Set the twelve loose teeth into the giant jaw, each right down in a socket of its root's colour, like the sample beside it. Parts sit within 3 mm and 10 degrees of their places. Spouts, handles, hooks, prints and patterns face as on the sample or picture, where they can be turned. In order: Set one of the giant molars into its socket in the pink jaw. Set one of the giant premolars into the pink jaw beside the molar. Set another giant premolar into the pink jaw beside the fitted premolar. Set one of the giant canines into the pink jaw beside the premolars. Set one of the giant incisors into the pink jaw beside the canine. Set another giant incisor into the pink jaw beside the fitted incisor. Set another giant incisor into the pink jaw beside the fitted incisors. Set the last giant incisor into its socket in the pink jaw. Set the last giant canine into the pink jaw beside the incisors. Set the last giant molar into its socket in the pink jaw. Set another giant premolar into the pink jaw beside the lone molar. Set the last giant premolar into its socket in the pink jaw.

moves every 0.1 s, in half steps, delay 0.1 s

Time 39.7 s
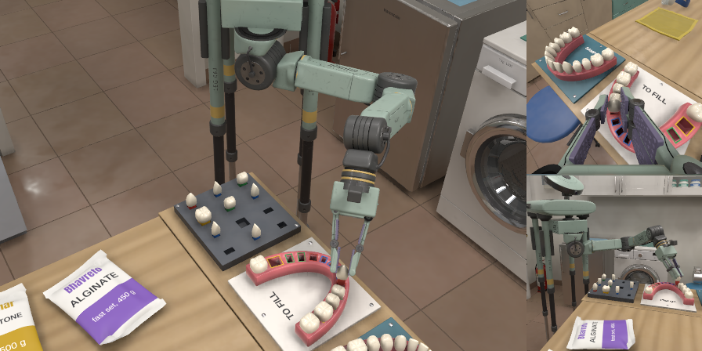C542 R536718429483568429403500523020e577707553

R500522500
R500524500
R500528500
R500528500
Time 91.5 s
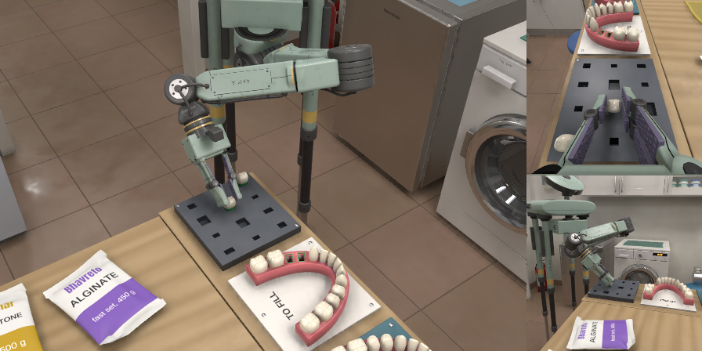C542 R480727485540570441417500444023e545673527

R500494500
R500480500
R503460496500504500500
R507438493500512500500
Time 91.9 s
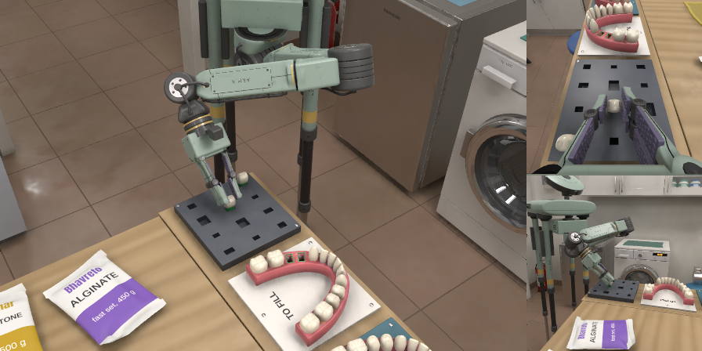C542 R480725485540570441417500444023e545672527

R511436486500522500500
R516446478500530500500
R519466475500536500500
R521478473500540500500
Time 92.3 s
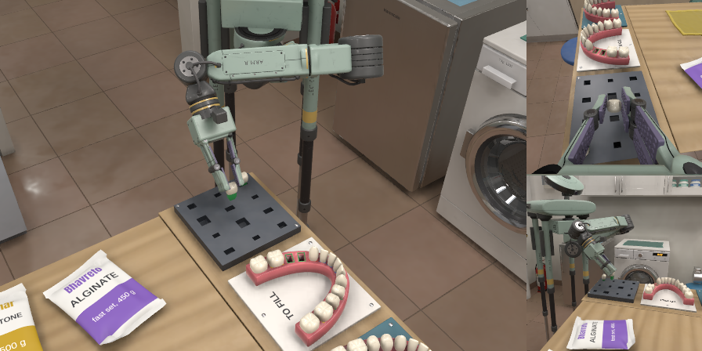C542 R482713482532570436410500456023e552671534

R521486473498538500500
R521490473500538500500
R521492473500538500500
R521494473500540500500
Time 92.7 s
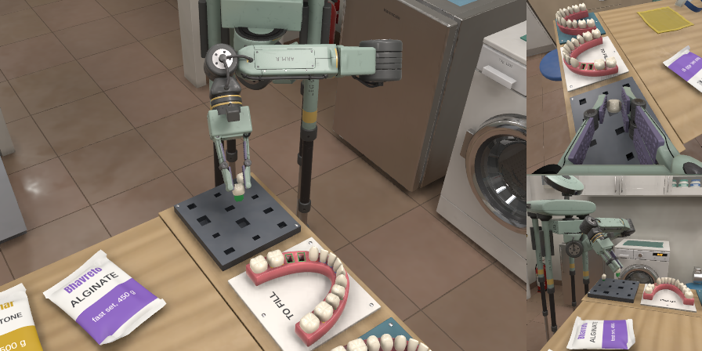C542 R487709476513570430402500482023e565679543

R521498471498540500500
R521498471500538500500
R523500474500538500500
R523500474500538500500
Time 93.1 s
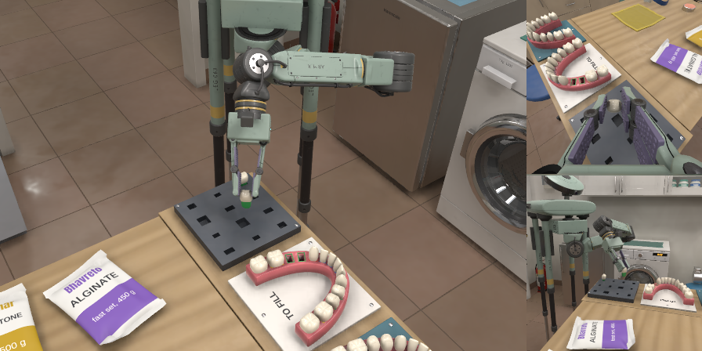C542 R491709471493570429400500510023e574691551

R523502474500540500500
R521500473500540500500
R521500473498538500500
R523500474498538500500
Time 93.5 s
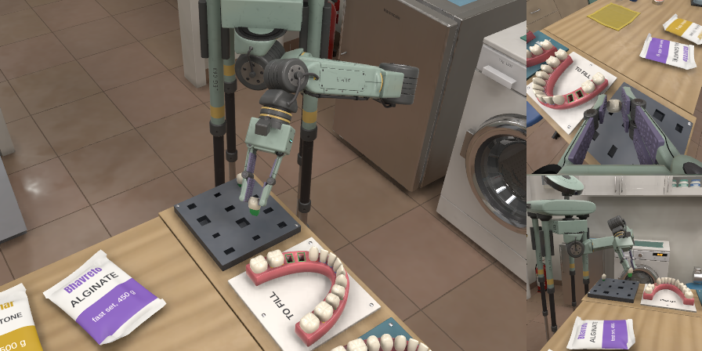C542 R495709465473570434407500537023e578702555

R523500474500538500500
R521500473500538500500
R521500473500538500500
R523502474500538500500
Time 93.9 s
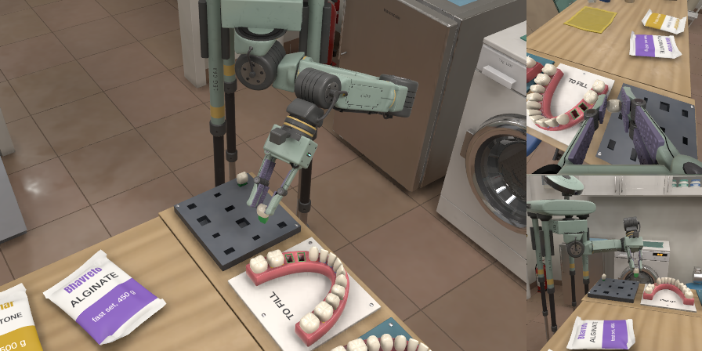C542 R500708460456570443421500561023e578710554

R523500476500538500500
R523500474498538500500
R521500473498538498500
R523502474500540498500
